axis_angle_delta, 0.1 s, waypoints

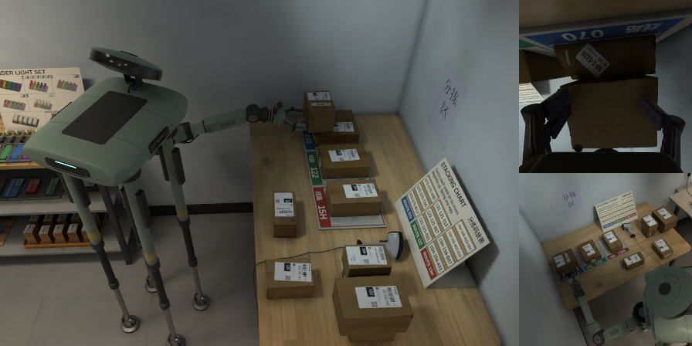R 777 -451 117, 41 -90 -16, 91 40 10, 109. Base. Camera -945 -934 1438, 67 28 -69, 38 -93 -1

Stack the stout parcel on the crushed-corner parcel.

position: 1.2 -2.7 0.5; rotation: -0.88 -0.48 0.00 1.5
base: 0.0 0.0 0.0
